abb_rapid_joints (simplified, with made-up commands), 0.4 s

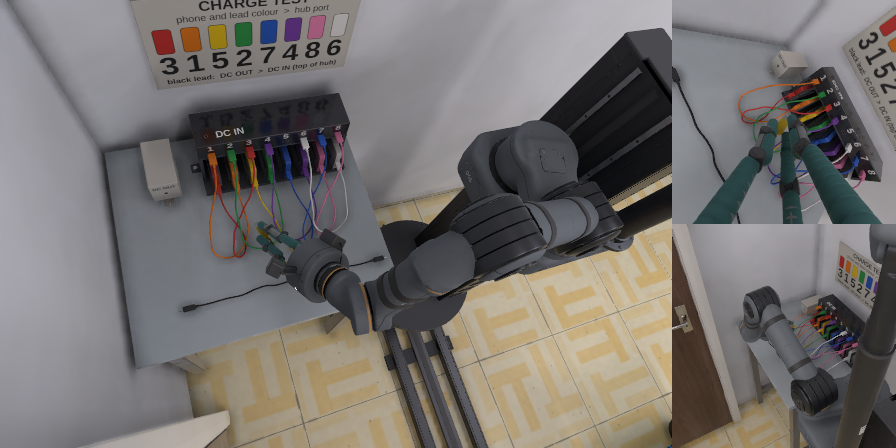R joints -73 67 55 103 103 -59 78, 582 -35 144, 34 -74 -58, 24 -52 82, 19. Torso joints 793. Base. Camera 678 267 960, -27 -32 -91, -94 30 17
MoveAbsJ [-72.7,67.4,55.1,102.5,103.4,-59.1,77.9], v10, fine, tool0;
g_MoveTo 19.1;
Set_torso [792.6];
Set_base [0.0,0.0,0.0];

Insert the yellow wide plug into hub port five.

MoveAbsJ [-72.3,76.5,52.3,106.8,106.0,-60.8,79.8], v300, fine, tool0;
g_MoveTo 0.1;
